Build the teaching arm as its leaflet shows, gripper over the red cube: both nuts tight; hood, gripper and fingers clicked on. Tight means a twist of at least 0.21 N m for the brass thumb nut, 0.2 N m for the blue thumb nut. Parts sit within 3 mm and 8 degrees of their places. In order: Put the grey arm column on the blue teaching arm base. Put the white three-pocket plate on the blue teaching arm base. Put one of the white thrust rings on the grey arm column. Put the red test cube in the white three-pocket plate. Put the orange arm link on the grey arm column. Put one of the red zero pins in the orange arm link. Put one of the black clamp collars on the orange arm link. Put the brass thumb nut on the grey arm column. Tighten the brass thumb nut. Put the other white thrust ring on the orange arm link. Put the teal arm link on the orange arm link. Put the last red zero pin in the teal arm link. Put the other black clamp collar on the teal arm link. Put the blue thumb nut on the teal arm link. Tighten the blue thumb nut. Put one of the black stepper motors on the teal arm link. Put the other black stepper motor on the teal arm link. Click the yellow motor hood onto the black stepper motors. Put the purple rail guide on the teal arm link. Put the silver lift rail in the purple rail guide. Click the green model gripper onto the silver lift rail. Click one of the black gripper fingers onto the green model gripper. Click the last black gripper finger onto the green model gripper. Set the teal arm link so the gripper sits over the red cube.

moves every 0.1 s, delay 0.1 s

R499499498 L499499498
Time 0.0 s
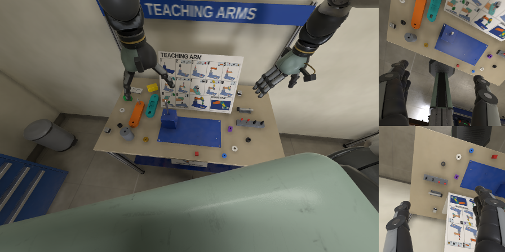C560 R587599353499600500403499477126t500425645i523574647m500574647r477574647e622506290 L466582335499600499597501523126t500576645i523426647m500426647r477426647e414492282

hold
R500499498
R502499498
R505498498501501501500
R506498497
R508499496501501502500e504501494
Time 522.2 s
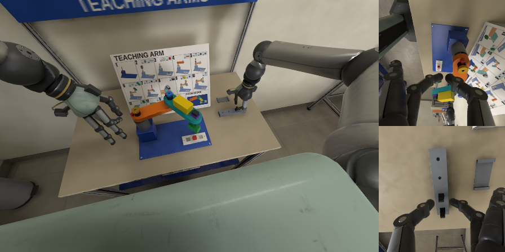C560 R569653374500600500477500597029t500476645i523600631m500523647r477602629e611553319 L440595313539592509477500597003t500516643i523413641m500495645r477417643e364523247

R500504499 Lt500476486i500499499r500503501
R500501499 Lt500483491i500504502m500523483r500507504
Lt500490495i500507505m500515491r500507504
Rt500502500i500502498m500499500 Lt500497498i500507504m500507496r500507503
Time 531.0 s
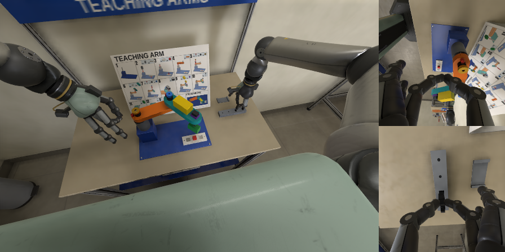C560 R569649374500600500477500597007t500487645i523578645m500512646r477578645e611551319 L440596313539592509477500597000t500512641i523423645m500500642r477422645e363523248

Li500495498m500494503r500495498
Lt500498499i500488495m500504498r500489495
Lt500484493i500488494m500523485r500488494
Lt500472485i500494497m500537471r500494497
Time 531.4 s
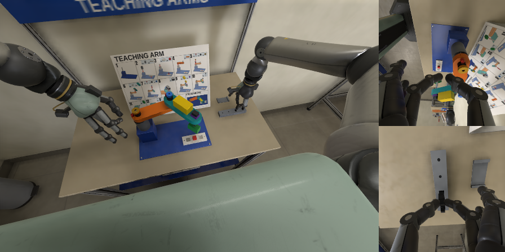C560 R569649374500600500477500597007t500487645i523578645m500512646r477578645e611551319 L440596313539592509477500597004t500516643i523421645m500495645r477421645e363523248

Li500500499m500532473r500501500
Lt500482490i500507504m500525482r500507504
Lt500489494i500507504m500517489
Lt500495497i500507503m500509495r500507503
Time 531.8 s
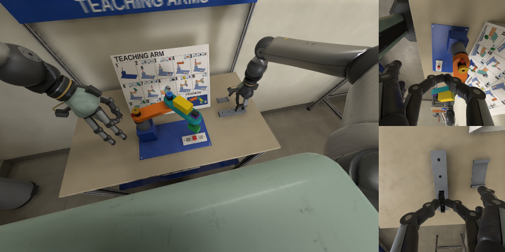C560 R569649374500600500477500597007t500487645i523578645m500512646r477578645e611551319 L440596313539592509477500597000t500511641i523416642m500500642r477417643e363523248

Lt500502500i500507503m500500501r500507503
Lt500506502i500504502m500493504r500504502
Li500497499m500494503r500497499
Li500492496r500491496
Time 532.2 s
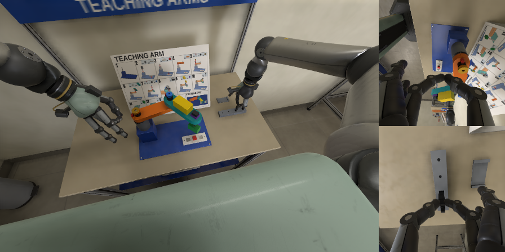C560 R569649374500600500477500597007t500487645i523578645m500512646r477578645e611551319 L440596313539592509477500597000t500514642i523425646m500498644r477425647e363523248

Lt500489495i500489494m500516490r500488494
Lt500476488i500492496m500533476r500492495
Lt500472484i500499499m500536470r500498499
Lt500476486i500504502m500531475r500502501
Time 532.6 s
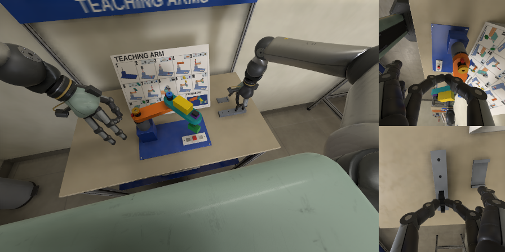C560 R569649374500600500477500597007t500487645i523578645m500512646r477578645e611551319 L440596313539592509477500597000t500513641i523415642m500501642r477415642e363523248

Lt500483491i500507504m500524483r500507504
Lt500490495i500507503m500516490r500507504
Lt500496498i500507503m500508496r500507503
Lt500503500i500507503m500499501r500507503
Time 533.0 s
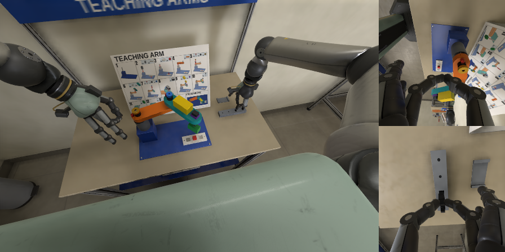C560 R569649374500600500477500597007t500487645i523578645m500512646r477578645e611551319 L440596313539592509477500597000t500511641i523420645m500500642r477419644e363523248

Lt500506502m500493504r500502501
Li500496498r500497498
Li500490495r500491495
Lt500489495i500487493m500516490r500489494
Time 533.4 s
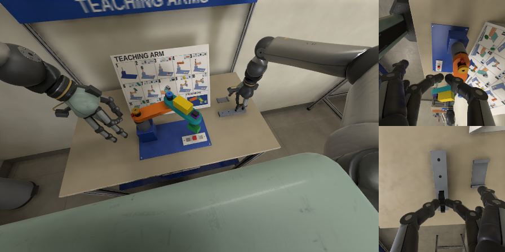C560 R569649374500600500477500597007t500487645i523578645m500512646r477578645e611551319 L440596313539592509477500597003t500516642i523426647m500495645r477423646e363523248

Lt500476488i500491496m500533476r500492496
Lt500472485i500499499m500537470r500499500
Lt500478488i500507503m500529477r500506503
Lt500484492i500507504m500522485r500507504
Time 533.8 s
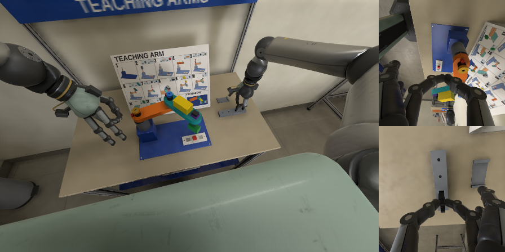C560 R569649374500600500477500597007t500487645i523578645m500512646r477578645e611551319 L440596313539592509477500597000t500512641i523414641m500501641r477414641e363523248

Lt500491495i500507503m500514491r500507504
Lt500497498i500507503m500506497r500507503
Lt500504501i500507503m500497502r500507503
Lt500506502i500503501m500493504r500501500
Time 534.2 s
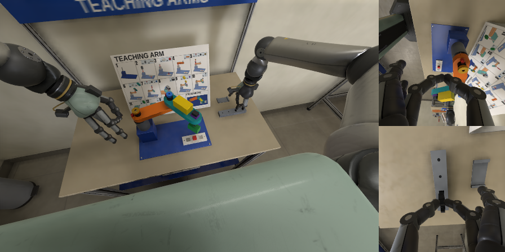C560 R569649374500600500477500597007t500487645i523578645m500512646r477578645e611551319 L440596313539592509477500597000t500512641i523423645m500500642r477422646e363523248

Li500494497m500494503r500495497
Lt500499500i500488494m500502499r500489494
Lt500485493i500487494m500522486r500489494
Lt500473486i500493497m500536472r500494497
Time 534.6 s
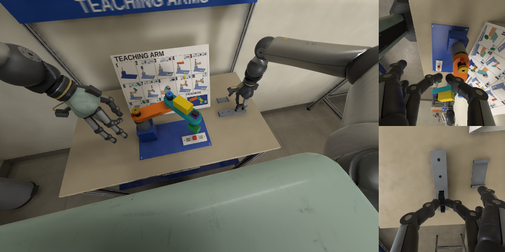C560 R569649374500600500477500597007t500487645i523578645m500512646r477578645e611551319 L440596313539592509477500597004t500517642i523421644m500495645r477421644e363523248

Lt500475486i500503502r500503502
Lt500483491i500507504m500523483r500507504
Lt500490495i500507504m500516491
Lt500496498i500507503m500507497r500507503
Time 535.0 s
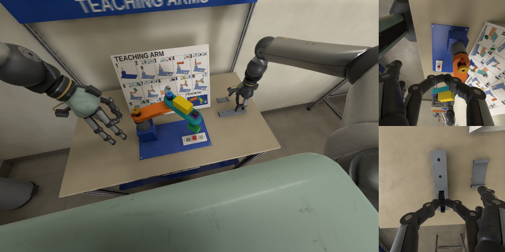C560 R569649374500600500477500597007t500487645i523578645m500512646r477578645e611551319 L440596313539592509477500597000t500511641i523418643m500500642r477418643e363523248

Lt500503501i500507503m500498502r500507503
Lt500506502i500503501m500494503r500505502
Li500496498m500494503r500496498
Lt500496499i500490495m500506497r500489495
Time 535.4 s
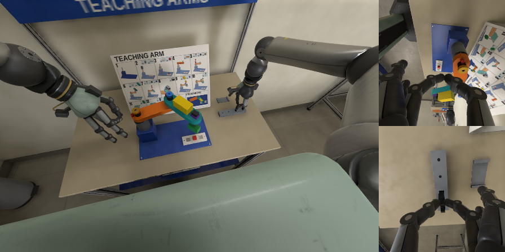C560 R569649374500600500477500597007t500487645i523578645m500512646r477578645e611551319 L440596313539592509477500597000t500514642i523425646m500498644r477425647e363523248

Lt500482492i500489494m500525484r500488494
Lt500472484i500495497m500537469r500495497
Lt500477487i500505502m500529477r500504502
Lt500485492m500521485r500507504
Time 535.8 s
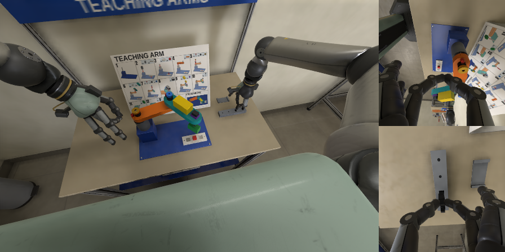C560 R569649374500600500477500597007t500487645i523578645m500512646r477578645e611551319 L440596313539592509477500597000t500512641i523415641m500501642r477415642e363523248

Lt500491496i500507503m500513492r500507503
Lt500498499i500507503m500504498r500507503
Lt500505502i500507503m500495503r500507503
Lt500506501i500501501m500494503r500501500
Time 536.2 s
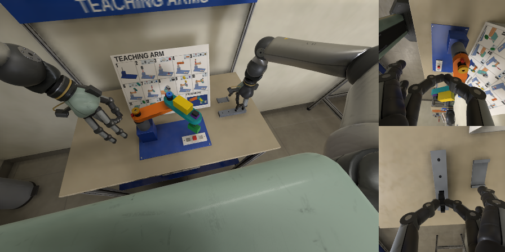C560 R569649374500600500477500597007t500487645i523578645m500512646r477578645e611551319 L440596313539592509477500597000t500512641i523423645m500499642r477423645e363523248

Li500493497r500493497
Lt500496498i500487494m500507496r500487494
Lt500482492m500525483
Lt500471485i500495498m500537470r500496498
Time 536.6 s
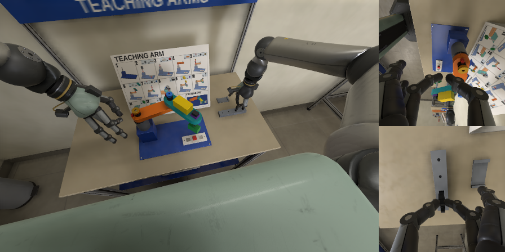C560 R569649374500600500477500597007t500487645i523578645m500512646r477578645e611551319 L440596313539592509477500597003t500516642i523420644m500496644r477419644e363523248

Lt500477488i500506503m500529478r500504502
Lt500485492m500521486r500507504
Lt500492496i500507504m500513493r500507504
Lt500498499i500507503m500505498r500507503
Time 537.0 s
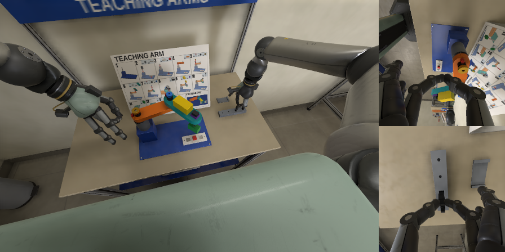C560 R569649374500600500477500597007t500487645i523578645m500512646r477578645e611551319 L440596313539592509477500597000t500511641i523419644m500500642r477418643e363523248

Lt500505502i500507503m500496503r500507503
Lt500505501i500502500m500494503r500500499
Lt500504501i500493497r500494497
Lt500493497i500487494m500510494r500488494
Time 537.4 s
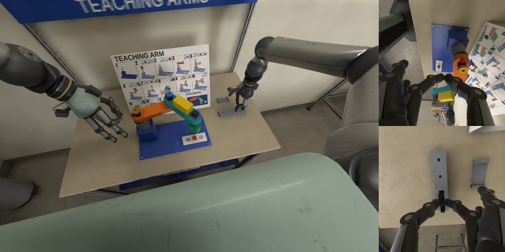C560 R569649374500600500477500597007t500487645i523578645m500512646r477578645e611551319 L440596313539592509477500597000t500515642i523426647m500497644r477425647e363523248

Lt500480491m500528481
Lt500472485i500497498m500537470r500497498
Lt500477487i500504502m500530476r500504502
Lt500484491i500507504m500523484r500507504
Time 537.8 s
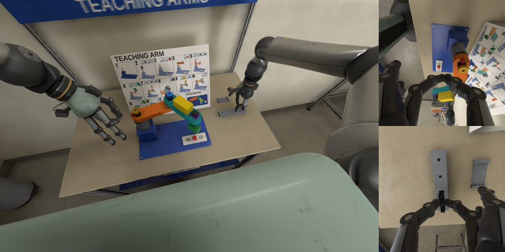C560 R569649374500600500477500597007t500487645i523578645m500512646r477578645e611551319 L440596313539592509477500597000t500512641i523415642m500500642r477415641e363523248

Lt500491495i500507503m500515491r500507503
Lt500497498i500507503m500507496r500507503
Lt500504501i500507503m500497502r500507503
Lt500506501i500503501m500494503r500503501
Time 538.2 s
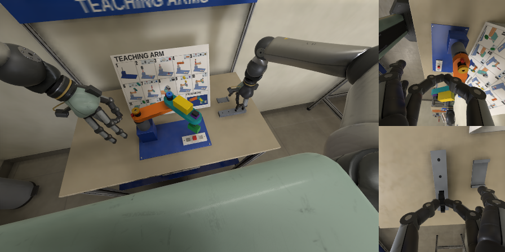C560 R569649374500600500477500597007t500487645i523578645m500512646r477578645e611551319 L440596313539592509477500597000t500512641i523423646m500500642r477423645e363523248

Li500495497m500494503r500495498
Lt500499500i500489494m500501500r500489495
Lt500486495i500487494m500520488r500487494
Lt500474487i500493497m500535473r500493496
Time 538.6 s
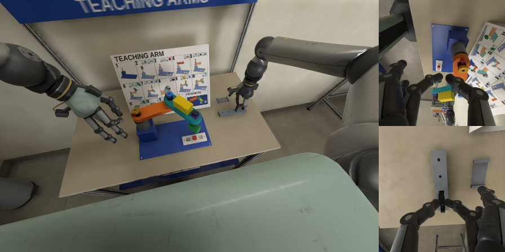C560 R569649374500600500477500597007t500487645i523578645m500512646r477578645e611551319 L440596313539592509477500597004t500516642i523421644m500495645r477421645e363523248

Lt500474486i500500501m500534472r500501500
Lt500481490i500507504m500526481r500507504
Lt500488494m500518488r500507504
Lt500494497i500507503m500510494r500507503
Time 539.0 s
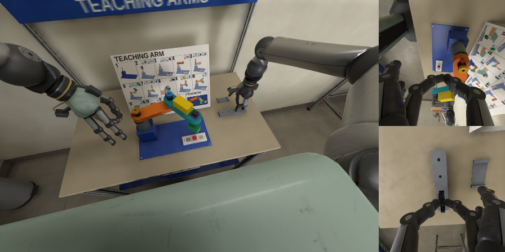C560 R569649374500600500477500597007t500487645i523578645m500512646r477578645e611551319 L440596313539592509477500597000t500511641i523416643m500500642r477417643e363523248

Lt500501500i500507503m500501500r500507503
Lt500506502m500494503
Li500499499r500498499
Li500492496r500491496
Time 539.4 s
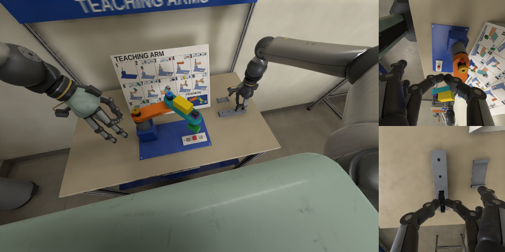C560 R569649374500600500477500597007t500487645i523578645m500512646r477578645e611551319 L440596313539592509477500597000t500513642i523424646m500498644r477425646e363523248

Lt500490495i500488494m500516490r500488494
Lt500477488i500491496m500533476r500492496
Lt500472484i500499499m500536470r500499499
Lt500478488i500506503m500528478r500506503
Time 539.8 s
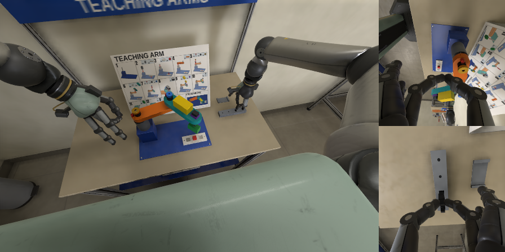C560 R569649374500600500477500597007t500487645i523578645m500512646r477578645e611551319 L440596313539592509477500597000t500513641i523415642m500501642r477415642e363523248

Lt500485492i500507504m500521486r500507504
Lt500492496i500507503m500513493r500507503
Lt500498499i500507503m500504498r500507503
Lt500505502i500507503m500495503r500507503
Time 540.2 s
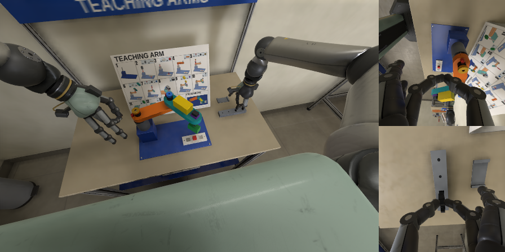C560 R569649374500600500477500597007t500487645i523578645m500512646r477578645e611551319 L440596313539592509477500597000t500512641i523421645m500500642r477421645e363523248

Rm500483492r500499500 Lt500505501i500501500m500494503r500501500
Lt500505501i500493497r500493497
Lt500496499i500488494m500507497r500487494
Lt500482492i500489494m500525484r500488494
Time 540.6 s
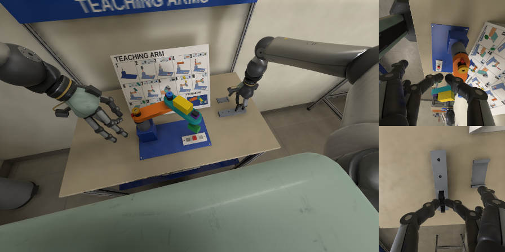C560 R569649374500600500477500597007t500487645i523578645m500512646r477577645e611551319 L440596313539592509477500597003t500516642i523424646m500495645r477425646e363523248

Lt500472485i500495498m500537470r500495497
Lt500476487i500504502m500530476r500503502
Lt500484491i500507504m500523483r500507504
Lt500490495i500507504m500515491r500507504
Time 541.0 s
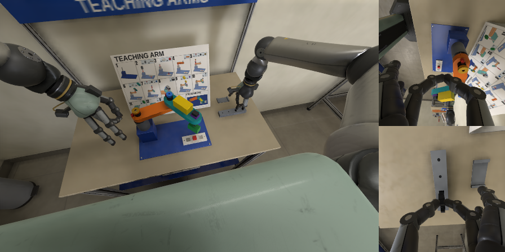C560 R569649374500600500477500597007t500487645i523578645m500511646r477577645e611551319 L440596313539592509477500597000t500511641i523415642m500500642r477415642e363523248

Lt500497498i500507503m500506496r500507503
Lt500503501i500507503m500497502r500507503
Lt500506502i500502501m500494503r500502501
Li500495497r500496498
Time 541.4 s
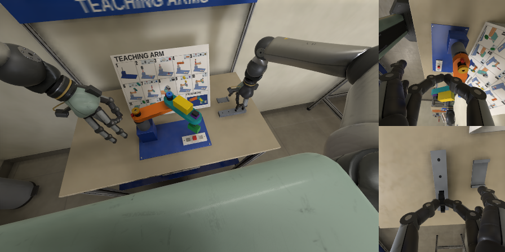C560 R569649374500600500477500597007t500487645i523578645m500511646r477577645e611551319 L440596313539592509477500597000t500513641i523424646m500499643r477424646e363523248

Lt500498499i500489494m500504498r500489494
Lt500484492i500489494m500523485r500489494
Lt500472485i500494497m500537471r500494497
Lt500476487i500504502m500530476r500504502
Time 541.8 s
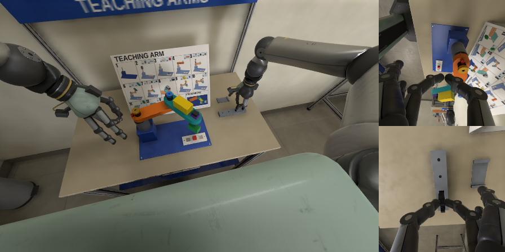C560 R569649374500600500477500597007t500487645i523578645m500511646r477577645e611551319 L440596313539592509477500597000t500513641i523417642m500500642r477417642e363523248

Lt500484492i500507504m500523484r500507504
Lt500490495i500507504m500515491r500507504
Lt500497498i500507503m500506497r500507503
Lt500503501i500507503m500497502r500507503
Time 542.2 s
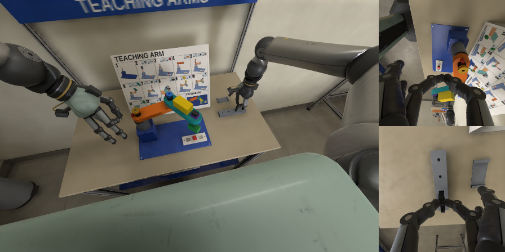C560 R569649374500600500477500597007t500487645i523578645m500511646r477577645e611551319 L440596313539592509477500597000t500511641i523420644m500500642r477420645e363523248

Lt500506501i500503501m500494503r500502501
Lt500505502i500495498r500495497
Lt500500501i500489495m500501500r500489495
Lt500486495i500488494m500521488r500489494
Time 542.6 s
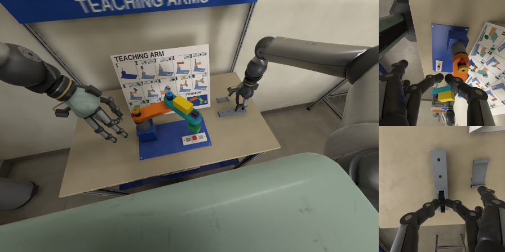C560 R569649374500600500477500597007t500487645i523578645m500511646r477577645e611551319 L440596313539592509477500597003t500516642i523424646m500495645r477424646e363523248

Lt500474487i500494496m500535474r500494497
Lt500474485i500501500m500533472r500501500
Lt500480488i500507504m500526479r500507504
Lt500487493i500507503m500519487
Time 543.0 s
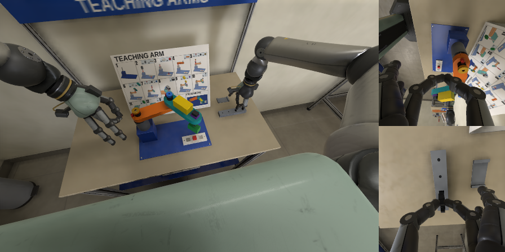C560 R569649374500600500477500597007t500487645i523578645m500511646r477577645e611551319 L440596313539592509477500597000t500512642i523415641m500501642r477415642e363523248

Lt500493496i500507503m500511493r500507503
Lt500500499i500507503m500502499r500507503
Lt500506501i500507503m500494503r500506502
Li500499500m500494503r500499499
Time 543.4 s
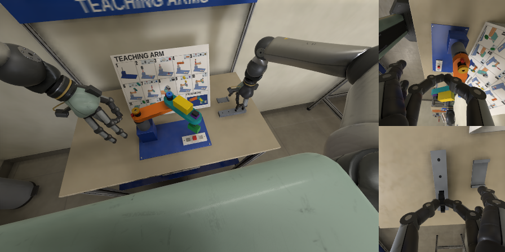C560 R569649374500600500477500597007t500487645i523578645m500511646r477577645e611551319 L440596313539592509477500597000t500513641i523424645m500500642r477423646e363523248

Li500491496r500492496
Lt500490497i500486494m500514492r500487494
Lt500478490i500490495m500531478r500490495
Lt500472485i500498499m500536470r500498499
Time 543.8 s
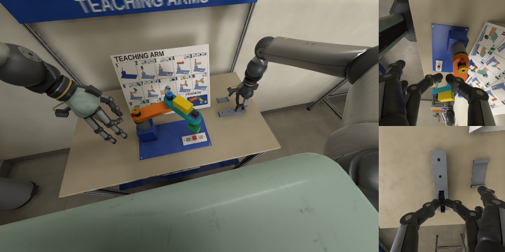C560 R569649374500600500477500597007t500487645i523578645m500511646r477577645e611551319 L440596313539592509477500597001t500516642i523418644m500497644r477419643e363523248

Lt500480489i500505503m500527480r500507504
Lt500487493i500507504m500519487r500507504
Lt500493497i500507504m500511494r500507503
Lt500500499i500507503m500502500r500507503
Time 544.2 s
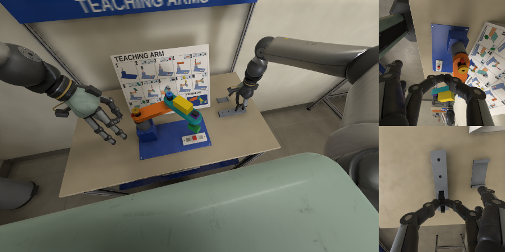C560 R569649374500600500477500597007t500487645i523578645m500511646r477577645e611551319 L440596313539592509477500597000t500511641i523418644m500500642r477419644e363523248

Lt500506502i500504502m500494503r500506503
Li500498498m500494503r500499499
Li500493496r500492496
Lt500489496i500490494m500516491r500488494
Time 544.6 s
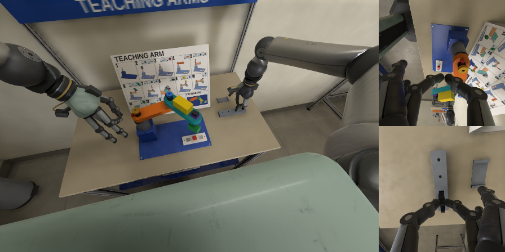C560 R569649374500600500477500597007t500487645i523578645m500511646r477577645e611551319 L440596313539592509477500597002t500515642i523424646m500496644r477426647e363523248

Lt500477488i500492496m500532476
Lt500472484i500499499m500536470r500498499
Lt500478488i500507503m500529477r500505503
Lt500484492i500507504m500522485r500507504
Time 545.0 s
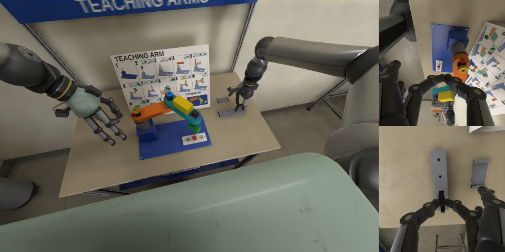C560 R569649374500600500477500597007t500487645i523578645m500511646r477577645e611551319 L440596313539592509477500597000t500512641i523415641m500501642r477415642e363523248

Lt500491496i500507503m500514492r500507503
Lt500497499i500507503m500505498r500507503
Lt500504501i500507503m500496502r500507503
Lt500506501i500502501m500494503r500502501
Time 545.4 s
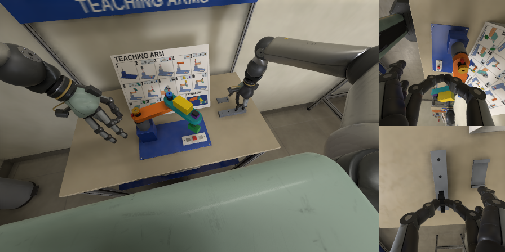C560 R569649374500600500477500597007t500487645i523578645m500511646r477577645e611551319 L440596313539592509477500597000t500512641i523424645m500500643r477423646e363523248

Lt500505501i500493497r500494497
Lt500494498i500487494m500510495r500488494
Lt500480491m500528481r500489494
Lt500472484i500496498m500537469r500495498
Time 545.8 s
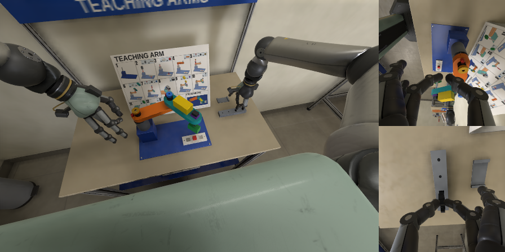C560 R569649374500600500477500597007t500487645i523578645m500511646r477577645e611551319 L440596313539592509477500597002t500516642i523421644m500496644r477421645e363523248

Lt500477487i500505502m500529476r500505502
Lt500484492i500507504m500522485
Lt500491495i500507503m500514491r500507503
Lt500498498i500507503m500505497r500507503
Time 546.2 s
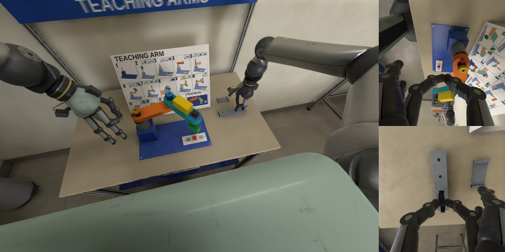C560 R569649374500600500477500597007t500487645i523578645m500511646r477577645e611551319 L440596313539592509477500597000t500511641i523419644m500500642r477420644e363523248

Lt500504501i500507503m500496502r500507503
Lt500506502i500502501m500493503r500503501
Li500493497m500494503r500493497
Lt500497499i500487494m500505498r500487494
